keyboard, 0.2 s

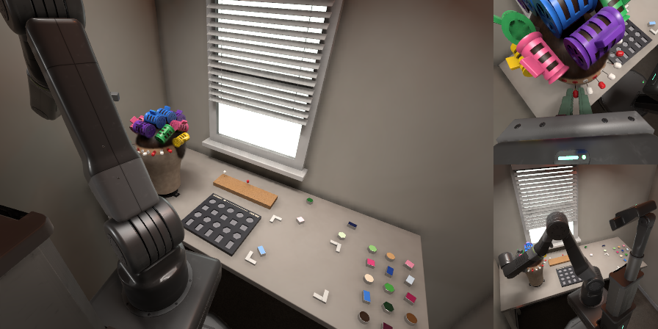R -394 421 724, 47 86 21, 41 0 -91, 10. Base. Camera 672, 4 56 83, 100 -6 0

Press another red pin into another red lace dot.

> d4 w1 x10 B 0 0 0.1
